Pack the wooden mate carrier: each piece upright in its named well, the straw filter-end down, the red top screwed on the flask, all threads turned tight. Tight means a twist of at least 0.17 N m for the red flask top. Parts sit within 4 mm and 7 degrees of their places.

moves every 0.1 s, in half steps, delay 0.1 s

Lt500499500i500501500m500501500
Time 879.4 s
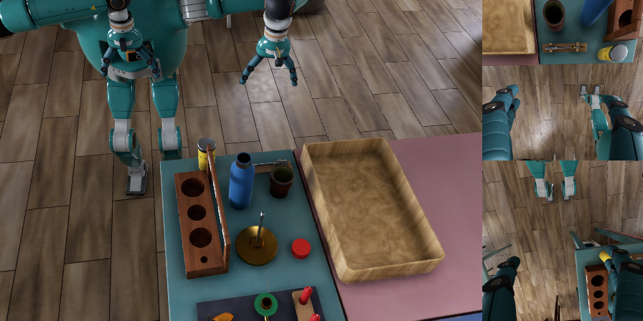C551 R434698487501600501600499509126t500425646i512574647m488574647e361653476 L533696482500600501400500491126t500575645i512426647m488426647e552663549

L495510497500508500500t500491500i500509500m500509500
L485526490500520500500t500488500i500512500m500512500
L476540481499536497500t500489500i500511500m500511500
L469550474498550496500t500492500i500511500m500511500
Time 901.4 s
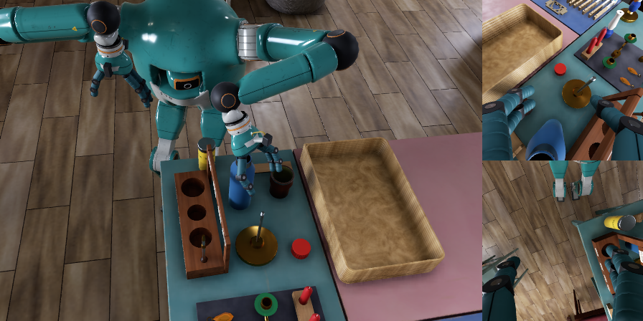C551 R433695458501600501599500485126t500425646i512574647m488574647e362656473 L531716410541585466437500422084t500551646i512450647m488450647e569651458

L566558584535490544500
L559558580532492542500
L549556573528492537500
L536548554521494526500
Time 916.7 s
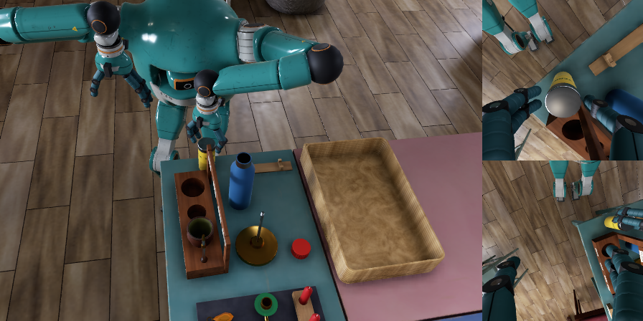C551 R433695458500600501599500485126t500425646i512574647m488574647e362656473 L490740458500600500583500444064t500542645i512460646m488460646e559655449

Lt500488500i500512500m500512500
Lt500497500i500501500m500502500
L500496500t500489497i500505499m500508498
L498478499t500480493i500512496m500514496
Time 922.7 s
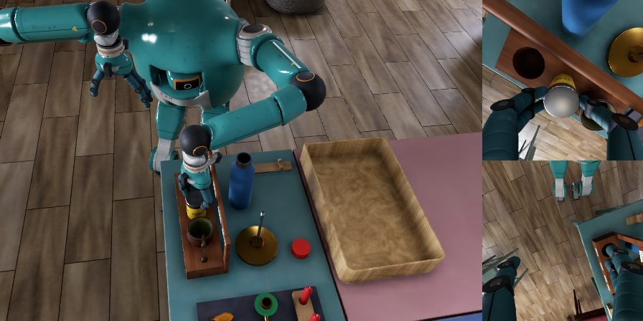C551 R433695458500600501599500485126t500426646i512573647m488573647e362656473 L486737406500600501566500425044t500531645i512470647m488469647e551669440

R563504524496486499500t500510499i500489499m500489499 Lt500501500i500498500m500498500
R589506530493482500500t500507499i500490499m500490499 Lt500502500i500497500m500497500
R609508529493476500500t500506500i500489500m500489500 L503484499t500503500i500496500m500496500
R619510524493472500500t500506500i500495500m500495500e610478464 L504462501t500507500i500493500m500494500
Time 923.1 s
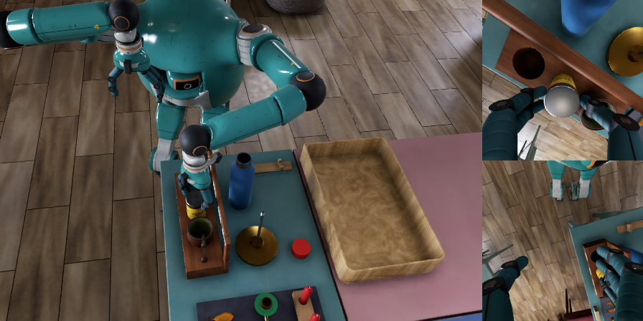C551 R443696462501600498600499493104t500438646i512560647m488560647e373654467 L486737406500600501565500424049t500534645i512468647m488467647e551669440

R623510512491470499500t500506500i500495500m500495500e616480473 L510432500
R622508499490468498500t500500501i500498500m500498500 L517410500t500504500m500497500
R620508481490466498500t500504501i500491500m500491500 L535410495t500501500
R617510462488466496500t500503500i500499500m500499500 L553422493
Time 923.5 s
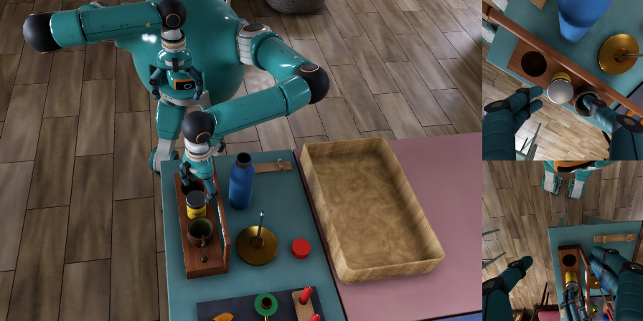C551 R469698465501600492599500514089t500445646i512551646m488551646e398650460 L488726405500600500565500424060t500540645i512462647m488461647e553663442

R610510443489466495500t500502499i500499500m500499500e587516494 L580442490
R599510427490466493500t500502499i500503500m500503500e574518498 L604462487
R588510412490466493500e564522498 L618476484
R577512403489468495500 L623486483
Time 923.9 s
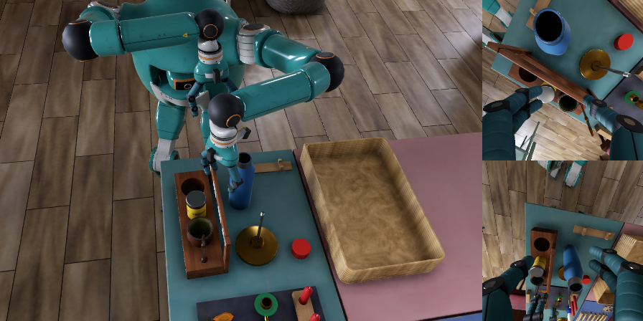C551 R497700454507599485591500542084t500448646i512548647m488548647e419654458 L505710403500600501566501424061t500540645i512461647m488461647e563660449

R564516401492472494500 L625496482
R553518403493476495500 L625502482
R536520420493482495500 L623506481498500499500
R523520443495488497500 L623508481e537508535
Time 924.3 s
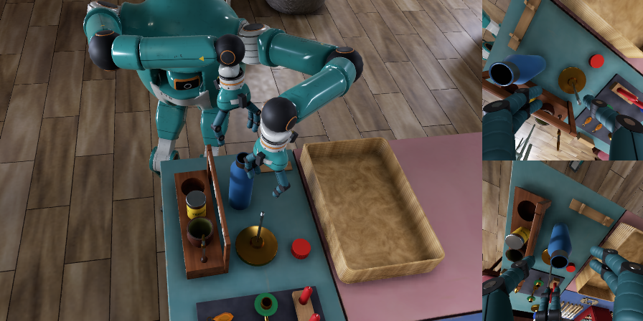C551 R513704433514597482579500561084t500449645i512550647m488550647e432660459 L532709400499600501565501424061t500540645i512461647m488461647e576662458

R510512468497492498500 L623508481e528506529
L621508480e521506522
L616512481
R498500499 L607512482
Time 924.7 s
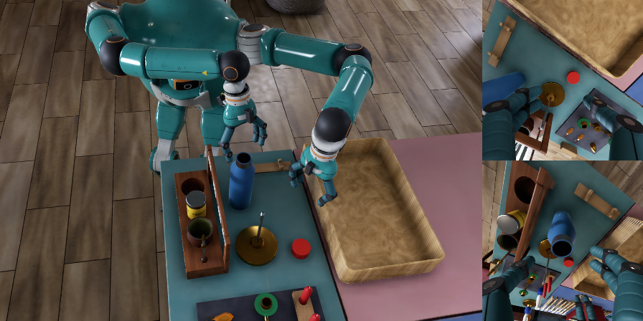C551 R516706426517597481575500566084t500449645i512550647m488550647e436663459 L559710395499600501565501424061t500540645i512461647m488461647e583664464

L585510483
L560506488
L531504494
hold
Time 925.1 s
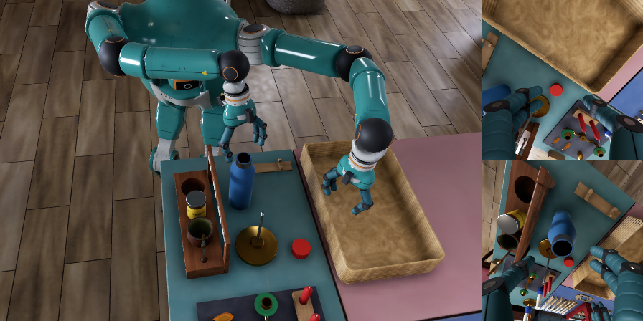C551 R516706426517597481575500566084t500449645i512550647m488550647e436663459 L579712392499600501566501424061t500540645i512461647m488461647e584666465

L500500500
hold
R500502500
R501512498
R501524498
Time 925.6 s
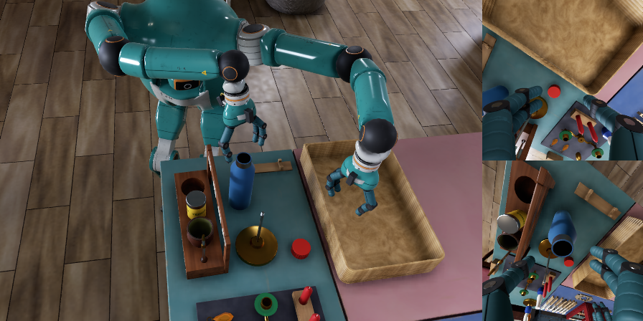C551 R516706426517597481575500566084t500449645i512550647m488550647e435663459 L580713392500600500565500424061t500540645i512461647m488461647e584666465

R501544498
R501562498e492526490
R501570498e490528490
R500568500
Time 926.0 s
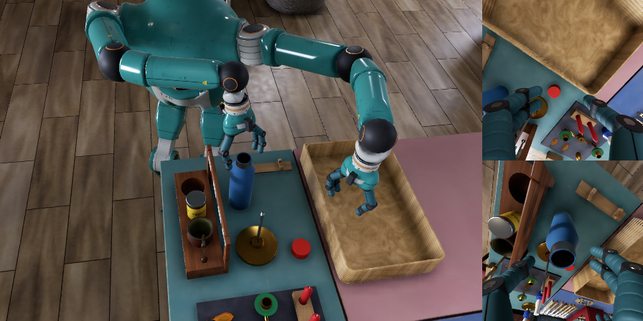C551 R516714425517597481575500566084t500449645i512550647m488550647e435668457 L580713392500600500565500424061t500540645i512461647m488461647e584666465

R500556500
R500542500
R502522501
R500508500
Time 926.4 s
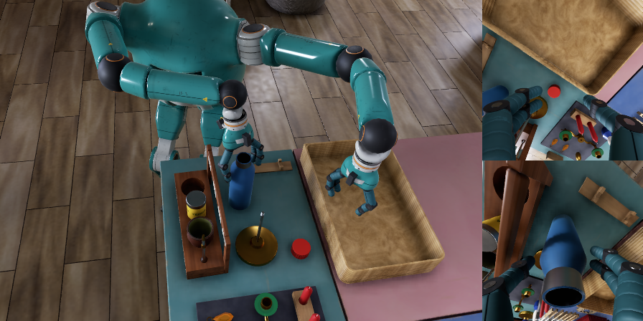C551 R516727425517597481575500566084t500449645i512550647m488550647e434674455 L580713392500600500565500424061t500540645i512461647m488461647e584666465

hold
hold
hold
R500498500500502500500t500508500i500493500m500493500 L489514495t500503500i500497500m500497500
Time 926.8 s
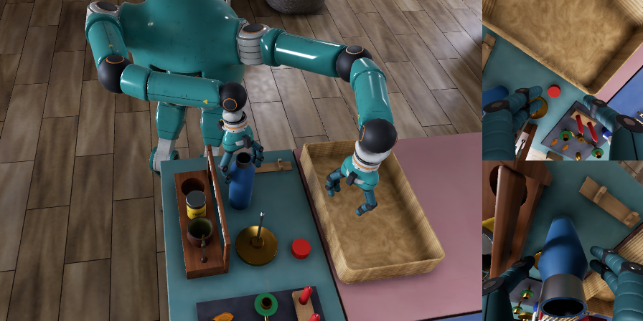C551 R516729425517597481575500566084t500449645i512550647m488550647e434675455 L580713392500600500565500424061t500540645i512461647m488461647e584666465

Rt500513500i500488500m500488500 L478532490
Ri500488500m500488500 L464554485t500502500m500498500
Ri500488500m500488500 L452570481
Rt500499500i500499500m500499500 L446586480
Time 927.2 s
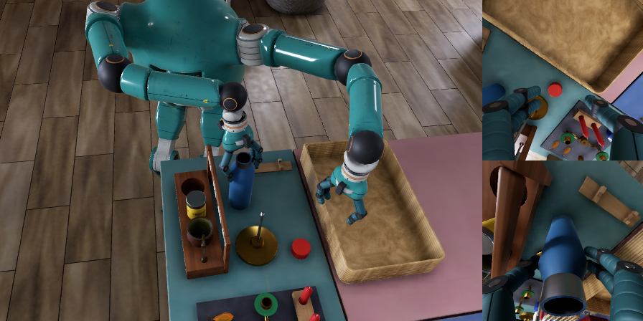C551 R516729425517597481576500565064t500459645i512540647m488540647e434675455 L575719390500600500565500424066t500542645i512459647m488459647e583668463

Rt500509499i500495499m500494499 L442594482
Rt500520496i500489498m500488498 L449592486
R500498500t500526494i500483497m500482497 L459584489
R499480502500504500500t500524495 L473568493e489516485
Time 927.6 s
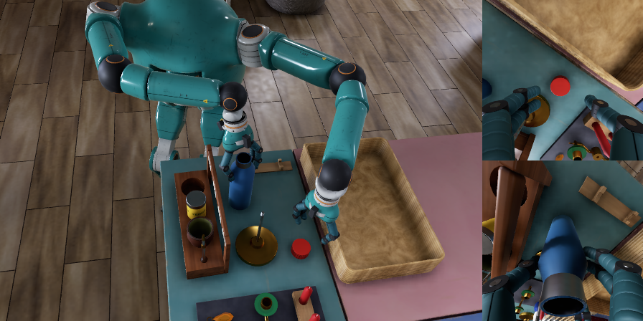C551 R516729425517597481576500565060t500461645i512538646m488539647e434674455 L562741386500600501565500424066t500542645i512459647m488459647e580674458

R497458505500506500500t500525494i500480496m500479496 L485548497
R495426511500512500500 L494522498
R491402516500518500500
R488386521500526500500e501430523
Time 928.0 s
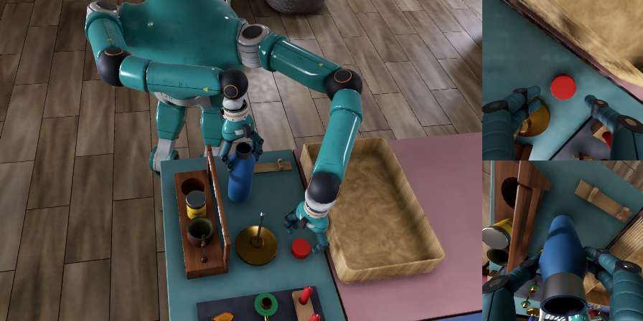C551 R515717427515597480580500560059t500461645i512538646m488539647e434670456 L559750385500600500565500424066t500542645i512459647m488459647e578677455

R484382523500532500500e499426529
R482380526498536499500e504428532
R476384527500542500500e508432535
R469398530500554500500e507438536
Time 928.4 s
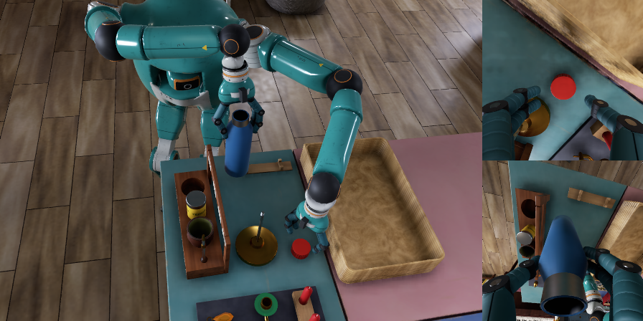C551 R512695431511597476591500541059t500461645i512538646m488539647e434655462 L559750385500600500565500424066t500542645i512459647m488459647e579677455

R464418531500568500500e502446536
R456448525500576500500e497460525
R451472517500580500500e491472516
R447490502500584500500e487486508
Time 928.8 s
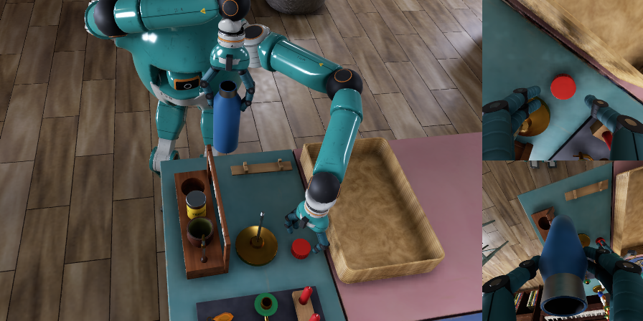C551 R504677437499597474600500494059t500461645i512538646m488539647e435643469 L559750385500600500565500424066t500542645i512459647m488459647e579677455

R445496491500584500500e489492502
R444502478500582500500e490498498
R447510468500576500500e488508492
R453530465500562500500e487516484
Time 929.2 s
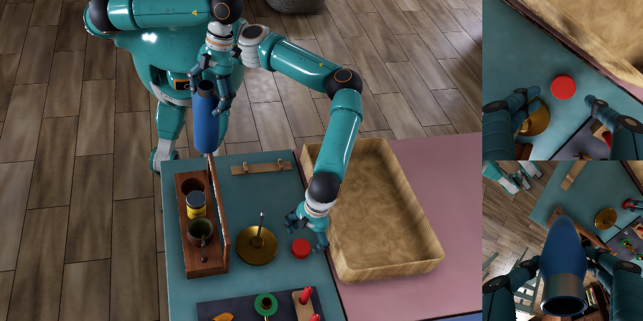C551 R491676436484597480577500436059t500461645i512538646m488539647e432641469 L559750385500600500565500424066t500542645i512459647m488459647e579677455

R464550468499546502500e480524479
R477580477499530502500e473536472
R487602484500516500500e474542467
R492608490500508500500e476546468
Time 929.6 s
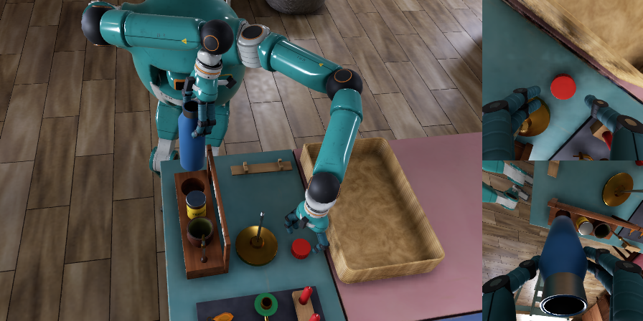C551 R483688429477597487548500412059t500461645i512538646m488539647e428646464 L559750385500600500565500424066t500542645i512459647m488459647e579677455

R496600495500506500500e481544475
R498578499e488534482
R498552499e494524488
R500522500e496510495
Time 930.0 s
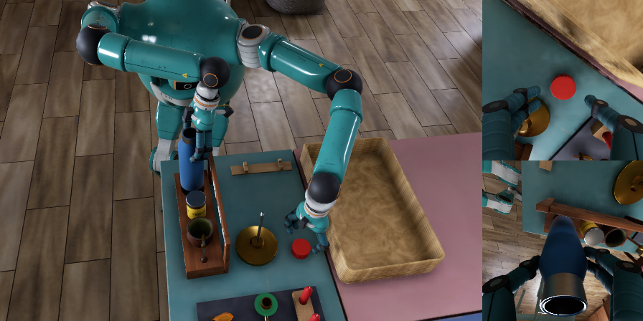C551 R482711428477597489544500410059t500461645i512538646m488539647e424656459 L559750385500600500565500424066t500542645i512459647m488459647e579677455

R500506500
hold
hold
hold
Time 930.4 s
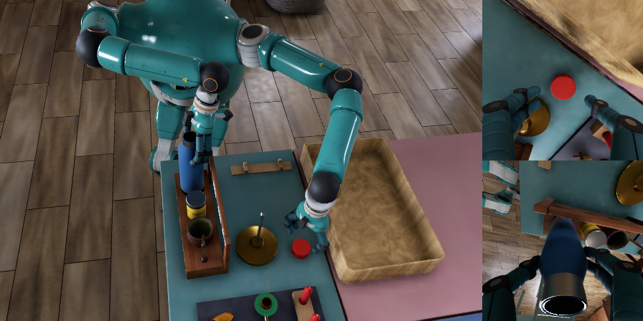C551 R482713428477597489544500410059t500461645i512538646m488539647e424657458 L559750385500600500565500424066t500542645i512459647m488459647e579676455

hold
R500500500 L500504500
R502504501 L502508501
R502508501 L502510501
R502508501 L502508501
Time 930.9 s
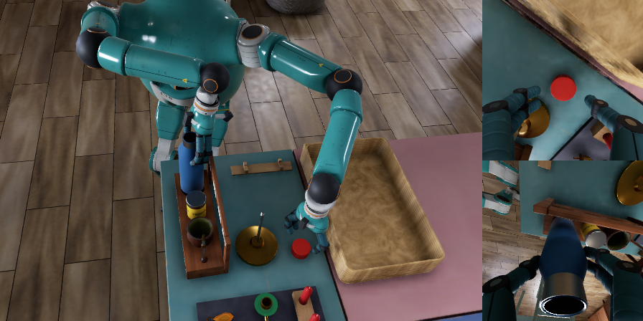C551 R482714428477597489544500410059t500461645i512538646m488539647e424657458 L559751385500600500565500424066t500542645i512459647m488459647e579677455

R501506503 L502508501
R501506503 L503508499
R500508500 L501510498
R500508500 L500512500
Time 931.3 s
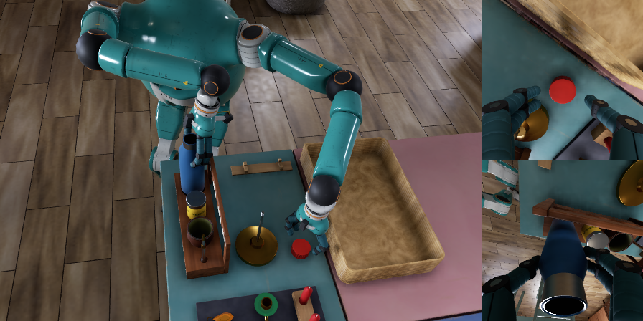C551 R482716428477597489544500410059t500461645i512538646m488539647e424658457 L560753385500600500565500424066t500542645i512459647m488459647e579677455

R500508500 L499512502
R502510501 L499510502
R502510501 L500510500
R500510500 L500512500
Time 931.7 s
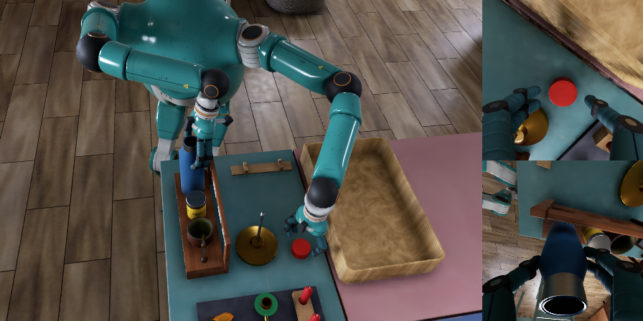C551 R482718428477597489544500410059t500461645i512538646m488539647e424660457 L560755385500600500565500424066t500542645i512459647m488459647e579678455

R500510500 L500512500
R500510500 L500510500
R500508500 L500510500
R500508500 L500512500
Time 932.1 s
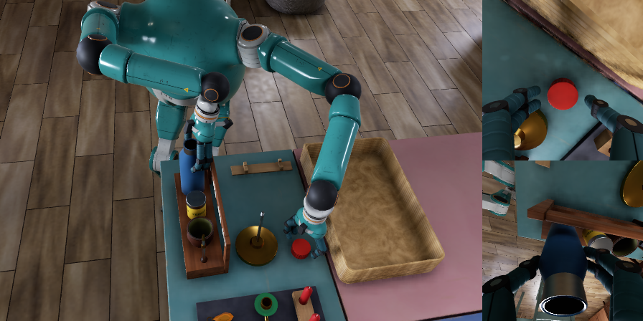C551 R482721428477597489544500410059t500461645i512538646m488539647e424661456 L560758385500600500565500424066t500542645i512459647m488459647e578679454

R500510500 L500512500
R500510500 L500512500
R502510501 L500510500
R502510501 L500510500
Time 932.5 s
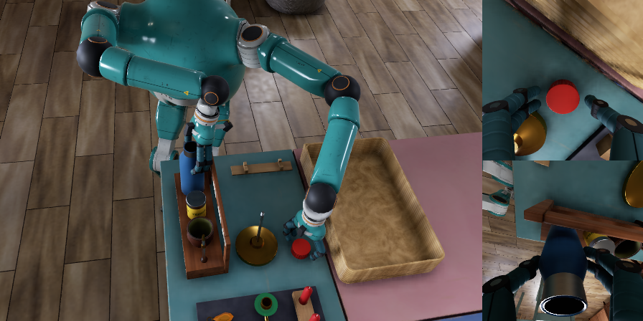C551 R482723428477597489544500410059t500461645i512538646m488539647e423662456 L560761385500600500565500424066t500542645i512459647m488459647e578681454

R500510500 L500510500
R500508500 L500510500
R499508502
R499510502
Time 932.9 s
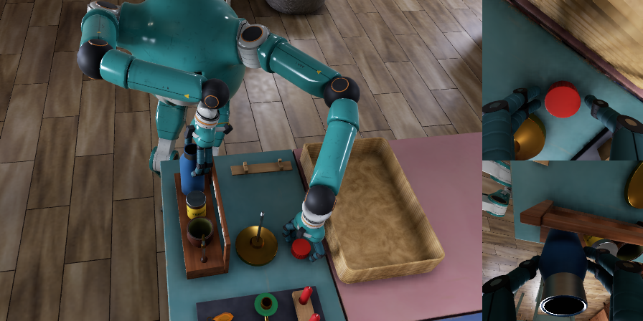C551 R482726428477597489544500410059t500461645i512538646m488539647e424664455 L560763385500600500565500424066t500542645i512459647m488459647e578682454

R500510500
R500498500
hold
hold
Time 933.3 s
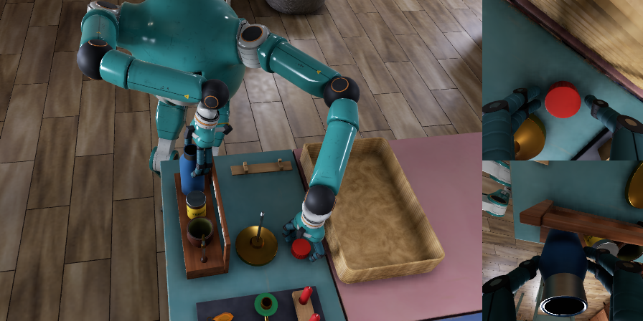C551 R482726428477597489544500410059t500462645i512538646m488539647e423664455 L560763385500600500565500424066t500542645i512459647m488459647e578682454

hold
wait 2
R502500501500502500500t500518497i500486498m500485498 L500500500500498500500t500495500i500505500m500505500
Rt500505500i500496500m500495500 Lt500488500i500512500m500512500
R500500500500502500500t500499500i500501500m500501500 Lt500488500i500512500m500512500
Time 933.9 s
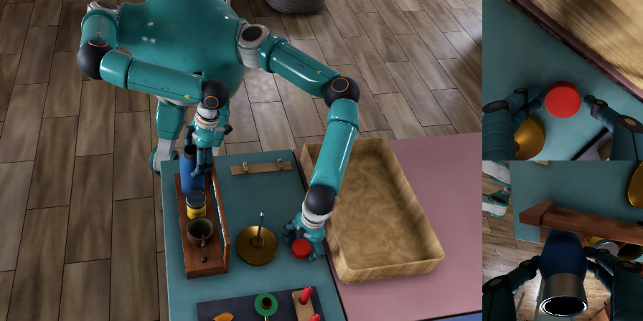C551 R482726428477597489544500410059t500462645i512538646m488539647e423664455 L560763385500600500566500425065t500542646i512460647m488460647e578682454

R500498500t500498500i500502500m500502500 Lt500488500i500512500m500512500
R500482500t500497500i500503500m500503500 Lt500498499i500502499m500502499
R500458500t500496500i500504500m500504500 L500496500t500489497i500506498m500508498
R497428501501502496500t500488500i500512500m500513500 L498480503500498500500t500480493i500513496m500515496
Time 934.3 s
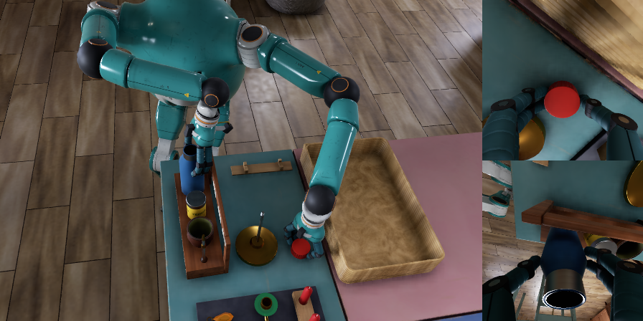C551 R482723428477597489543500410066t500458645i512541647m488542647e424663455 L560763385500600500566500425046t500532646i512470647m488469647e578682454

R494408501504504491500t500487500i500513500 L490460508t500476492i500516496m500518495
R484408499512510472500e451466505 L476434517500496500500t500478493i500516496m500519495
R473424496519516452500t500496500 L462416527500494500500t500477493i500518496m500521495
R465458495523520436500 L442414538500492500500
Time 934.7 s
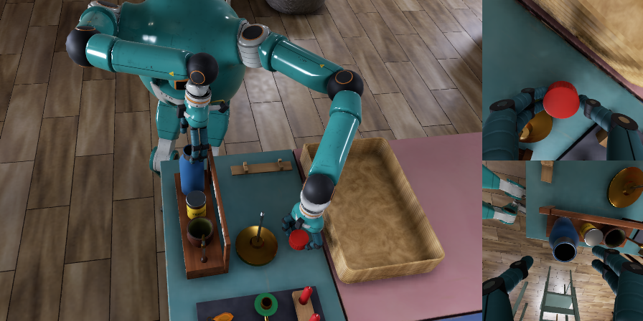C551 R480704428491600496538499407091t500445645i512553647m488554647e418656457 L556752388500600500568500427043t500530645i512471646m488469646e579678456

R462494495526522428500 L426418546500490500500
R461518497524522424500 L420422549502486501500
R462534498520522422500e340606520 L417426550502486501500
R464550502516522421500 L414426550503486499500
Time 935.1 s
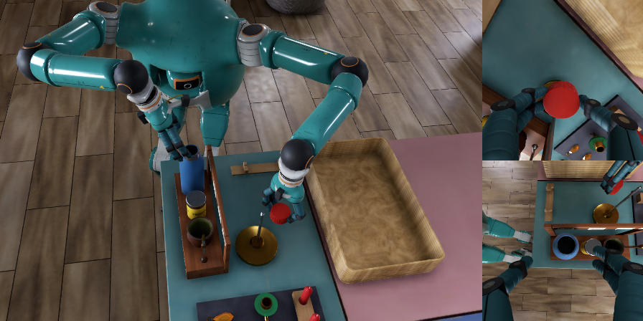C551 R473703428545589509521499402092t500445645i512554647m488554647e387668455 L540734398500600500574500433042t500530645i512471646m488469646e581670460

R468562504513520421500 L411426548503486499500
R472570505510518426500 L413428544502484501500e473468486
R475574505505518430500e422642575 L414430543502484501500e467464484
R481572506502516433500e450646580 L414432540502484501500e460466480
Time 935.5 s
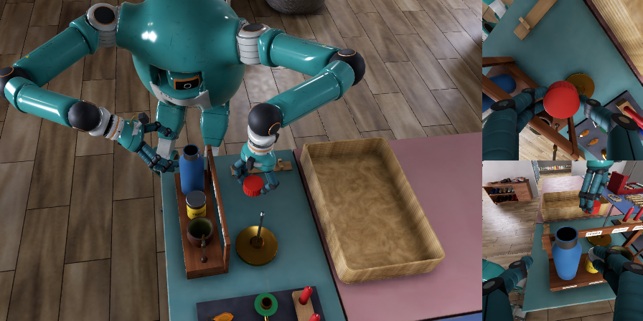C551 R467715428587549505506500400092t500445645i512554647m488554647e359697467 L521718408500600500581500442042t500530645i512471646m488469647e577664458

R484570506503514436500e481658580 L412434539502484501500e454466475
R492560504502512445500 L406434537500482500500
R499548502500512458500 L403438538500480500500
R502528501497508476500 L403456535502480501500
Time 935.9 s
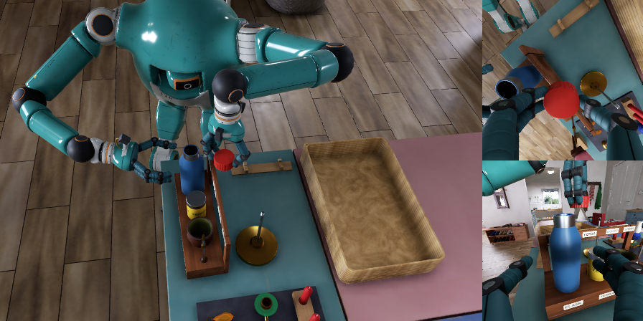C551 R465728429600507495495500400092t500445645i512554647m488554647e353729483 L501703416500600499588499453042t500530645i512471646m488469647e567656453

R502512501498502492500 L406478530502480501500
L424498522502484501500
L446510518502488501500
L472510509500492500500
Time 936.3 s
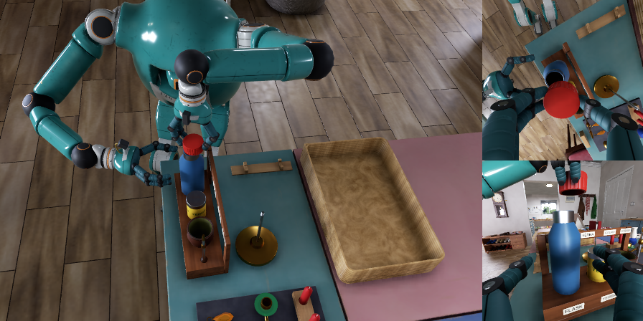C551 R465730429600500493493500400092t500445645i512554647m488554647e356738488 L484699422500600500593500464042t500530645i512471646m488469647e553651448

hold
L500500500499500502500
R500500500
hold
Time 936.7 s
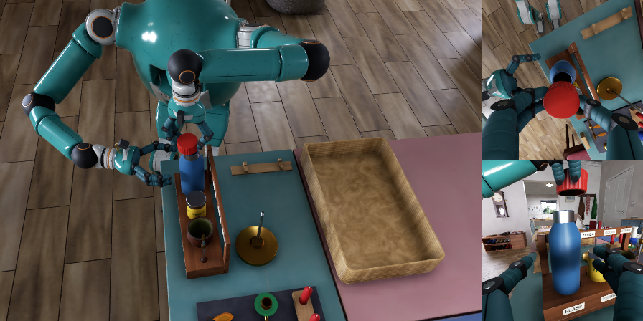C551 R465730429600500493493500400092t500445645i512554647m488554647e356738488 L480700423500600500595500467042t500530645i512471646m488469647e550651447

hold
R517500497t500508500i500495500m500496500
R535500492
R550500491t500506500i500495500m500495500
